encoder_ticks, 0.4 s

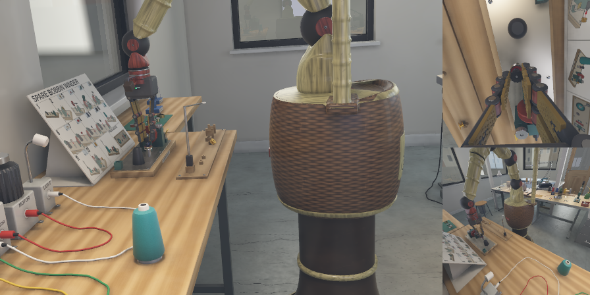R joints -12 19 37 90 0 35 100, 569 115 92, -1 0 -100, 100 3 -1, 19. Torso joints 253. Base. Camera -77 1525 471, 27 -92 -28, -96 -26 -7
1912,2259,2466,3073,2047,2443,3191,19,253,0,0,2048

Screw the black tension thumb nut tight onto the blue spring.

1914,2256,2468,3076,2051,2438,3337,12,253,0,0,2048
